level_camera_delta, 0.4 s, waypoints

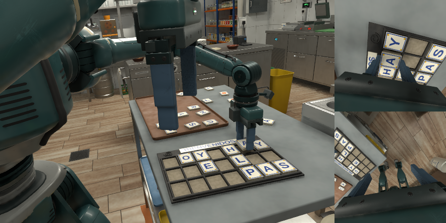R 8 102 302, 0 100 0, -28 0 -96, 110. L 202 369 655, 0 100 1, 19 1 -98, 51. Base. Camera 404, -3 36 93, 100 9 0

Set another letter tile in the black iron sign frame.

L499509500500500501490 B500500500
